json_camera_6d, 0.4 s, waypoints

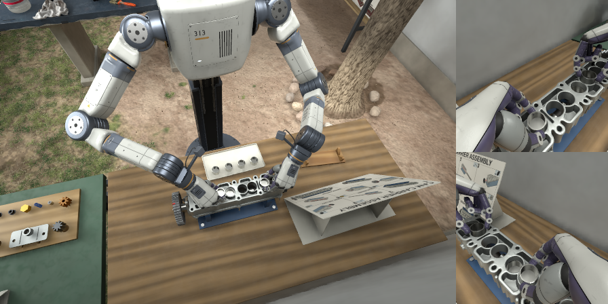R -29 146 820, 40 17 90, 59 71 -39, 17, tips 15 25 124, 15 68 125, 7 45 63, -10 43 56, -22 42 51. L 140 112 842, -51 36 78, 14 -86 48, 17, tips 16 -25 124, 15 -68 125, 6 -45 62, -10 -42 56, -22 -42 51. Base. Camera 950, 1 -49 -87
{"right": {"position": [-0.029, 0.146, 0.820], "rotation": [0.704, -0.687, -0.180, 0.589, 0.707, -0.392], "gripper": 0.017, "thumb": [0.015, 0.025, 0.124], "index": [0.015, 0.068, 0.125], "middle": [0.007, 0.045, 0.063], "ring": [-0.010, 0.043, 0.056], "little": [-0.022, 0.042, 0.051]}, "left": {"position": [0.140, 0.112, 0.842], "rotation": [-0.851, -0.354, -0.389, 0.139, -0.864, 0.484], "gripper": 0.017, "thumb": [0.016, -0.025, 0.124], "index": [0.015, -0.068, 0.125], "middle": [0.006, -0.045, 0.062], "ring": [-0.010, -0.042, 0.056], "little": [-0.022, -0.042, 0.051]}, "base": [0.000, 0.000, 0.000]}

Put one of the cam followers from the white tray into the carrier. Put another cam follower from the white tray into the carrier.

{"right": {"position": [-0.029, 0.146, 0.821], "rotation": [0.704, -0.688, -0.179, 0.590, 0.706, -0.393], "gripper": 0.016, "thumb": [0.014, 0.023, 0.124], "index": [0.015, 0.069, 0.125], "middle": [0.007, 0.045, 0.063], "ring": [-0.010, 0.043, 0.056], "little": [-0.021, 0.042, 0.051]}, "left": {"position": [0.140, 0.113, 0.842], "rotation": [-0.851, -0.354, -0.389, 0.139, -0.864, 0.483], "gripper": 0.017, "thumb": [0.015, -0.024, 0.124], "index": [0.015, -0.069, 0.126], "middle": [0.007, -0.044, 0.063], "ring": [-0.010, -0.043, 0.056], "little": [-0.021, -0.042, 0.051]}, "base": [0.000, 0.000, 0.000]}
